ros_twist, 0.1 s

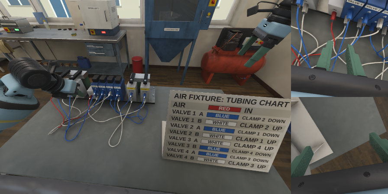R 621 -362 1190, 6 17 -98, 95 -31 0, 110. L 512 367 1027, 50 1 -86, 3 -100 0, 26. Base. Head 5 44. Camera 169 8 1369, 72 6 -69, 9 -100 0

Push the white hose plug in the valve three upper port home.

right_twist: {linear: {x: 0.000, y: 0.000, z: 0.000}, angular: {x: 0.00, y: 0.00, z: 0.00}}
right_gripper: {position: 0.110}
left_twist: {linear: {x: 0.150, y: -0.224, z: -0.034}, angular: {x: 0.00, y: 0.01, z: -0.03}}
left_gripper: {position: 0.026}
cmd_vel: {linear: {x: 0.000, y: 0.000}, angular: {z: 0.00}}
head: {pan: 0.00, tilt: 0.00}
